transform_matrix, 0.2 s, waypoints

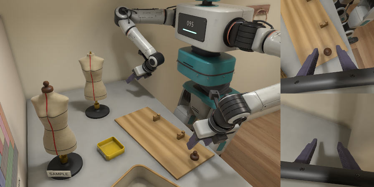R 318 -273 78, 21 -72 -66, -96 -28 0, 64. L 323 350 85, -8 -49 -87, -99 14 1, 56. Base. Camera 748 808 604, -36 -81 -47, -91 41 -1
right matrix: 0.186 -0.960 0.209 0.318 -0.638 -0.280 -0.718 -0.273 0.747 0.001 -0.664 0.078; gripper: 0.064
left matrix: -0.119 -0.990 -0.076 0.323 -0.858 0.141 -0.495 0.350 0.500 0.006 -0.866 0.085; gripper: 0.056
base: 0.000 0.000 0.000

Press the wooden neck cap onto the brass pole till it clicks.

right matrix: 0.187 -0.960 0.208 0.318 -0.638 -0.280 -0.718 -0.273 0.747 0.001 -0.664 0.078
left matrix: -0.119 -0.990 -0.075 0.323 -0.858 0.141 -0.494 0.350 0.499 0.005 -0.866 0.080
